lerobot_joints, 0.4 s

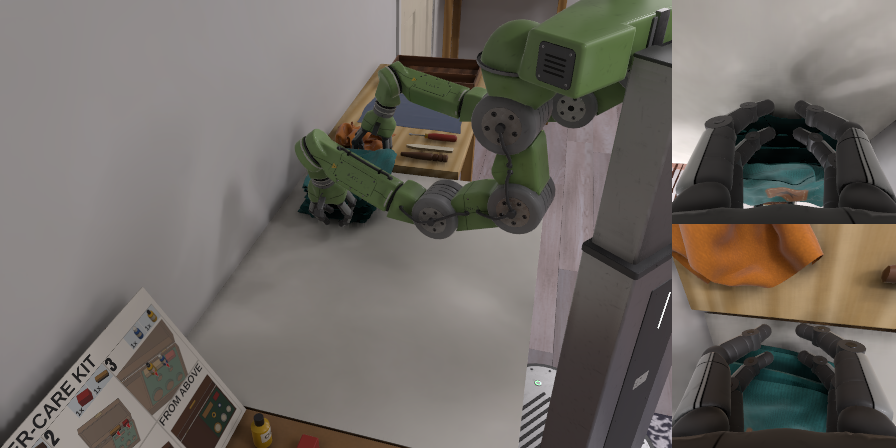R joints -21 48 15 34 156 96 -47, 704 62 52, 25 19 -95, -74 -60 -31, 26, tips 18 -21 147, 18 21 146, -18 25 148, -18 -21 147. L joints 24 -12 66 55 69 -130 -113, 521 298 42, 22 -30 -93, 78 62 -2, 22, tips 18 19 147, 18 -19 147, -18 -18 146, -18 20 147. Torso joints 640. Base. Camera -579 984 916, 70 -43 -57, -56 -83 -5
{"right_j1.pos": -20.7, "right_j2.pos": 47.9, "right_j3.pos": 15.2, "right_j4.pos": 34.2, "right_j5.pos": 156.1, "right_j6.pos": 95.6, "right_j7.pos": -47.3, "right_grip.pos": 21, "right_thumb_x.pos": 18.4, "right_thumb_y.pos": -21.2, "right_thumb_z.pos": 146.9, "right_index_x.pos": 18.4, "right_index_y.pos": 21.0, "right_index_z.pos": 146.5, "right_middle_x.pos": -18.4, "right_middle_y.pos": 24.8, "right_middle_z.pos": 147.5, "right_ring_x.pos": -18.4, "right_ring_y.pos": -21.4, "right_ring_z.pos": 146.9, "left_j1.pos": 24.4, "left_j2.pos": -12.3, "left_j3.pos": 66.2, "left_j4.pos": 55.0, "left_j5.pos": 68.6, "left_j6.pos": -129.6, "left_j7.pos": -112.9, "left_grip.pos": 17, "left_thumb_x.pos": 18.5, "left_thumb_y.pos": 19.0, "left_thumb_z.pos": 146.7, "left_index_x.pos": 18.4, "left_index_y.pos": -18.8, "left_index_z.pos": 146.6, "left_middle_x.pos": -18.4, "left_middle_y.pos": -18.0, "left_middle_z.pos": 146.4, "left_ring_x.pos": -18.4, "left_ring_y.pos": 19.6, "left_ring_z.pos": 146.6, "t1.pos": 640.3, "forward.pos": 0.0, "left.pos": 0.0, "turn_left.pos": 0.0}

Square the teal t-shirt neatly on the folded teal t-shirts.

{"right_j1.pos": -20.9, "right_j2.pos": 48.0, "right_j3.pos": 15.3, "right_j4.pos": 34.2, "right_j5.pos": 156.3, "right_j6.pos": 96.0, "right_j7.pos": -46.7, "right_grip.pos": 21, "right_thumb_x.pos": 18.4, "right_thumb_y.pos": -21.2, "right_thumb_z.pos": 146.9, "right_index_x.pos": 18.4, "right_index_y.pos": 20.9, "right_index_z.pos": 146.5, "right_middle_x.pos": -18.4, "right_middle_y.pos": 17.7, "right_middle_z.pos": 146.0, "right_ring_x.pos": -18.4, "right_ring_y.pos": -21.4, "right_ring_z.pos": 146.9, "left_j1.pos": 24.2, "left_j2.pos": -12.2, "left_j3.pos": 66.2, "left_j4.pos": 54.9, "left_j5.pos": 68.8, "left_j6.pos": -129.4, "left_j7.pos": -112.9, "left_grip.pos": 18, "left_thumb_x.pos": 18.4, "left_thumb_y.pos": 19.4, "left_thumb_z.pos": 146.3, "left_index_x.pos": 18.4, "left_index_y.pos": -19.1, "left_index_z.pos": 146.7, "left_middle_x.pos": -18.4, "left_middle_y.pos": -20.1, "left_middle_z.pos": 146.5, "left_ring_x.pos": -18.4, "left_ring_y.pos": 18.5, "left_ring_z.pos": 145.9, "t1.pos": 640.3, "forward.pos": 0.1, "left.pos": 0.0, "turn_left.pos": 0.0}
